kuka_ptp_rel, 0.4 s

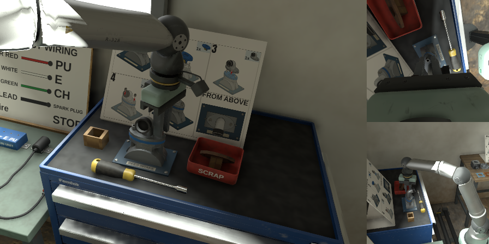R joints 22 21 -19 83 7 78 67, 462 -309 102, 0 0 -100, -95 31 0, 17. Torso joints 431. Camera -94 -447 522, 81 13 -57, 23 -97 11

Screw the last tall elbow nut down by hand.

PTP_REL {A1 5.60, A2 -0.35, A3 7.25, A4 -1.60, A5 -2.71, A6 1.23, A7 -44.57}
